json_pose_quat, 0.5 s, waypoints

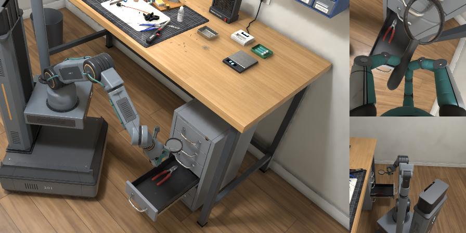R 580 -320 572, 44 30 -85, 68 -73 10, 13, tips 0 -24 132, 5 7 131, -8 7 130. Camera 480 -1410 1912, 8 71 -70, 99 2 13
{"arm": {"position": [0.580, -0.320, 0.572], "rotation": [0.056, -0.889, -0.367, -0.269], "gripper": 0.013, "thumb": [0.000, -0.024, 0.132], "index": [0.005, 0.007, 0.131], "middle": [-0.008, 0.007, 0.130]}}

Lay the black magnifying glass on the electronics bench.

{"arm": {"position": [0.548, -0.280, 0.789], "rotation": [0.054, -0.887, -0.365, -0.279], "gripper": 0.000, "thumb": [0.000, -0.005, 0.119], "index": [0.001, -0.012, 0.120], "middle": [-0.003, -0.006, 0.122]}}
